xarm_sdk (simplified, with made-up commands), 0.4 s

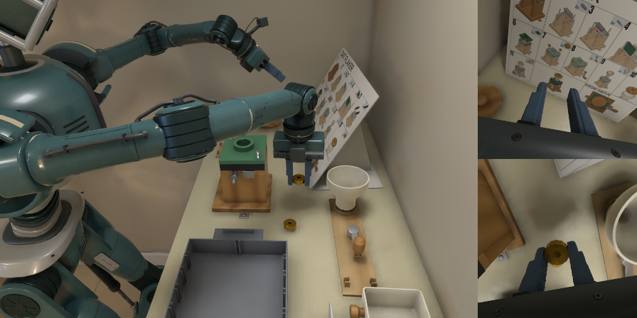R 582 -28 100, 1 2 -100, 96 -27 0, 28. L 595 303 245, 71 6 -70, 9 -100 1, 29. Base. Camera 420 -754 618, 3 85 -52, 99 -8 -8
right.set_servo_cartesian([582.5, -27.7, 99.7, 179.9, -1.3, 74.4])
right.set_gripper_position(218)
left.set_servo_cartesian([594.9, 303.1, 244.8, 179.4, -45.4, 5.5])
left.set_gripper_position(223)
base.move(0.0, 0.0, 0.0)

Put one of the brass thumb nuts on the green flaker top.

right.set_servo_cartesian([590.3, -21.2, 189.0, 179.6, -1.1, 88.3])
right.set_gripper_position(0)
base.move(-0.1, -0.2, 0.0)
